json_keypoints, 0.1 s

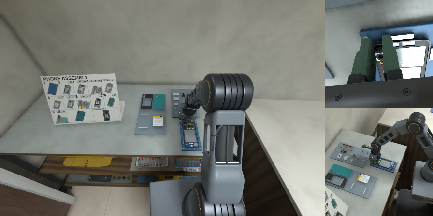R 505 -32 39, 13 6 -99, -11 -99 -8, 13. Base. Head -6 47. Camera 19 158 691, 68 -7 -73, -11 -99 0
{"arm": {"points": [489.1, -39.7, 157.5, 507.0, -15.8, 40.1, 503.3, -48.6, 37.6]}, "base": [0.0, 0.0, 0.000], "head": [-0.106, 0.819]}

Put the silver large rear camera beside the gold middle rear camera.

{"arm": {"points": [490.1, -39.8, 153.6, 506.9, -17.1, 36.0, 503.5, -47.1, 33.6]}}
